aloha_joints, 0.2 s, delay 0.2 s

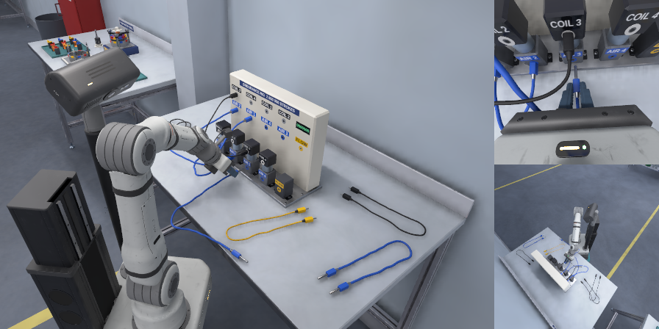R joints -82 -3 127 -43 33 69, 206 433 47, 43 41 -80, 70 -71 1, 13. Torso joints 312. Base. Camera 374 -575 811, -9 81 -58, 99 12 0
[-1.424, -0.052, 2.222, -0.746, 0.568, 1.197, 0.11, 0.312, 0.000, 0.000, 0.000]

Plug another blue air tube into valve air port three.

[-1.425, -0.036, 2.218, -0.760, 0.558, 1.216, 0.00, 0.312, 0.000, 0.000, 0.000]
